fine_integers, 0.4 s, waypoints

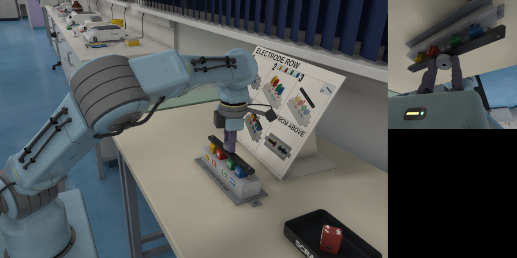R 536 -118 100, 0 0 -100, -25 -97 0, 29. Base. Camera 153 -728 484, 38 82 -43, 91 -42 -1
53643,-11807,10021,-31170,3898,-3,2884,0,0,0

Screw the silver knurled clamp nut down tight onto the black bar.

53592,-11828,9978,-31043,4793,-4,0,0,-20,-2
